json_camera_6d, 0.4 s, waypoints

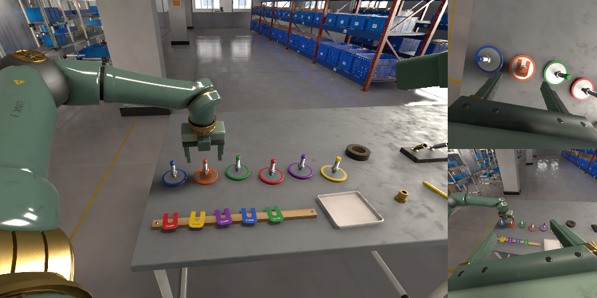R 190 -72 165, -27 -17 95, 93 -31 21, 110. L -58 24 654, -3 66 75, 99 -7 10, 80. Camera 481, 0 -83 -55
{"right": {"position": [0.190, -0.072, 0.165], "rotation": [-0.263, -0.934, -0.241, 0.927, -0.314, 0.207], "gripper": 0.110}, "left": {"position": [-0.058, 0.024, 0.654], "rotation": [-0.120, -0.750, 0.650, 0.992, -0.070, 0.103], "gripper": 0.080}}

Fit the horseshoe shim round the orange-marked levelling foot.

{"right": {"position": [0.190, -0.072, 0.165], "rotation": [-0.263, -0.934, -0.241, 0.927, -0.314, 0.206], "gripper": 0.110}, "left": {"position": [-0.053, 0.006, 0.601], "rotation": [-0.121, -0.748, 0.653, 0.992, -0.070, 0.103], "gripper": 0.092}}
